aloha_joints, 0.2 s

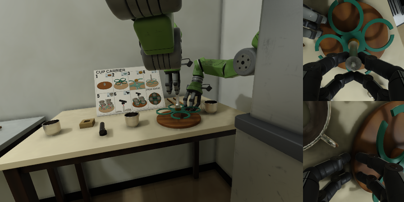R joints -3 9 21 65 155 135 16, 468 -72 822, -23 39 -89, -46 76 46, 7, tips 18 -12 146, 18 11 146, -18 11 147, -18 -11 147. L joints -25 -25 71 66 120 148 113, 418 40 943, 0 0 -100, -85 53 0, 9, tips 19 12 146, 18 -13 146, -18 -4 145, -18 6 145. Torso joints 766. Base. Camera -211 277 1080, 95 -19 -26, -22 -97 -8
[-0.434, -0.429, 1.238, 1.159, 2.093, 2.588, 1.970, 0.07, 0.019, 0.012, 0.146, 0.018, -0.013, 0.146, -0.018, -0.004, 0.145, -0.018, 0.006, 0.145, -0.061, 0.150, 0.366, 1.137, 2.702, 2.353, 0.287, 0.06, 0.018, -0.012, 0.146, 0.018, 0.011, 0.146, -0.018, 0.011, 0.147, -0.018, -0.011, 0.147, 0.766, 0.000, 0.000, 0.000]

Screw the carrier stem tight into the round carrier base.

[-0.444, -0.430, 1.306, 1.060, 2.151, 2.514, 1.525, 0.00, 0.018, -0.011, 0.134, 0.018, 0.019, 0.127, -0.018, 0.027, 0.124, -0.018, -0.025, 0.125, -0.062, 0.147, 0.360, 1.139, 2.708, 2.339, 0.292, 0.03, 0.018, -0.012, 0.146, 0.018, 0.008, 0.146, -0.018, 0.012, 0.146, -0.018, -0.011, 0.146, 0.766, 0.000, 0.000, 0.000]
